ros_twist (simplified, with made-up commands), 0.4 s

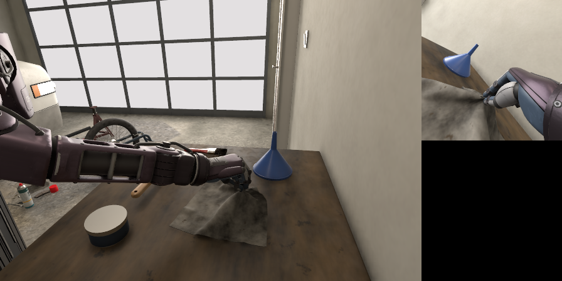R 511 -504 65, 52 -10 -85, 83 -17 53, 0, tips 11 31 106, 20 39 105, 6 42 106, -9 36 47, -18 35 43. Camera 213 -872 381, 47 79 -40, 85 -53 -4

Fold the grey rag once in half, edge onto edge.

twist: {linear: {x: -0.002, y: -0.003, z: 0.004}, angular: {x: -0.01, y: -0.04, z: 0.00}}
gripper: {position: 0.000}
thumb: {thumb_x: 0.000, thumb_y: 0.000, thumb_z: 0.000}
index: {index_x: 0.000, index_y: 0.000, index_z: 0.000}
middle: {middle_x: 0.000, middle_y: 0.000, middle_z: 0.000}
ring: {ring_x: 0.000, ring_y: 0.000, ring_z: 0.000}
little: {little_x: 0.000, little_y: 0.000, little_z: 0.000}
